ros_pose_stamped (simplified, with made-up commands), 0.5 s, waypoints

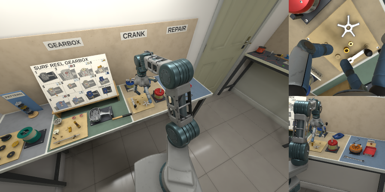R 593 107 105, 0 0 -100, -37 93 0, 28, tips 0 -24 157, 124 0 138, 0 23 157, -124 0 138. Camera 20 154 667, 68 -8 -72, -11 -99 0
pose: {position: {x: 0.5934, y: 0.1072, z: 0.1051}, orientation: {x: -0.191, y: 0.982, z: 0.001, w: 0.001}}
gripper: {position: 0.0278}
thumb: {thumb_x: 0.0000, thumb_y: -0.0236, thumb_z: 0.1575}
index: {index_x: 0.1240, index_y: 0.0000, index_z: 0.1382}
middle: {middle_x: 0.0000, middle_y: 0.0232, middle_z: 0.1574}
ring: {ring_x: -0.1240, ring_y: 0.0000, ring_z: 0.1382}

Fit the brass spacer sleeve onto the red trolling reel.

pose: {position: {x: 0.5762, y: 0.1442, z: 0.0538}, orientation: {x: -0.417, y: 0.909, z: 0.000, w: 0.001}}
gripper: {position: 0.0284}
thumb: {thumb_x: 0.0000, thumb_y: -0.0238, thumb_z: 0.1576}
index: {index_x: 0.1246, index_y: 0.0000, index_z: 0.1384}
middle: {middle_x: 0.0000, middle_y: 0.0236, middle_z: 0.1575}
ring: {ring_x: -0.1246, ring_y: 0.0000, ring_z: 0.1384}
